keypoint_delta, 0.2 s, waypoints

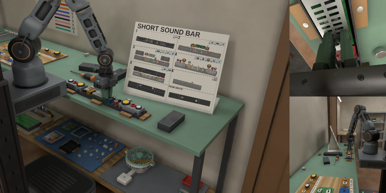R -157 653 1257, 0 100 0, 67 0 75, 12. Base. Camera 695, 2 46 89, 100 -4 0

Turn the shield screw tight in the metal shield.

R500500500510500494490500506 B500500500
